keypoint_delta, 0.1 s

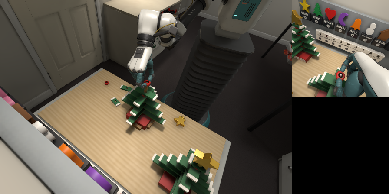R 47 390 388, 31 93 -21, -55 0 -83, 10, tips 18 29 107, 18 63 108, 7 45 62, -10 42 56, -22 42 51. Base. Camera 637, 8 77 64, 99 -11 0

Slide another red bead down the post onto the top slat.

R500518500494500491504500508t500506497i501491496m500499501r500500500l501499501 B500500500
